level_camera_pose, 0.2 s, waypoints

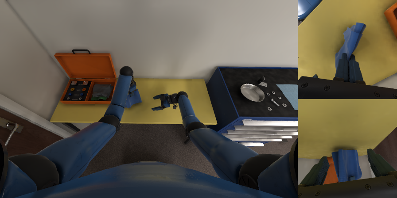R 43 822 485, -82 56 10, -12 0 -99, 91. L -131 744 519, -1 100 1, -65 -1 76, 6. Base. Head 0 57. Camera 887, 0 84 54, 100 0 0
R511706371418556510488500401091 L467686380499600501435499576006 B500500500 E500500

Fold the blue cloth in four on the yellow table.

L467686382500600502446498584005
